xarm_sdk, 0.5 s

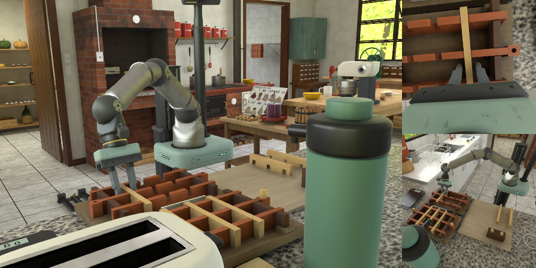R 548 -541 48, 37 0 -93, 0 -100 0, 32. Base. Camera 1372 -896 395, -79 57 -22, 59 81 -3
arm.set_servo_cartesian([548.5, -540.7, 48.2, 180.0, -21.9, 0.2])
arm.set_gripper_position(249)
base.move(0.0, 0.0, 0.0)

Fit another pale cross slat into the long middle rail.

arm.set_servo_cartesian([546.4, -486.8, 123.6, 180.0, -21.8, 0.2])
base.move(-0.1, 0.0, 0.0)
